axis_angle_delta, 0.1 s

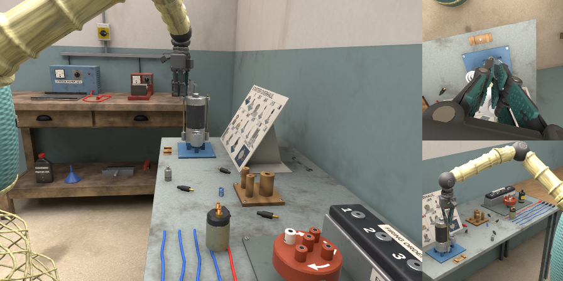R 769 -3 246, 0 1 -100, 79 61 0, 9. Base. Camera 242 -1065 392, 52 81 -29, 85 -53 3

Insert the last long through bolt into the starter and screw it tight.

position: 0.6 0.2 0.0; rotation: 0.00 0.00 -1.00 26.0; gripper: 0.0
base: 0.0 0.0 0.0
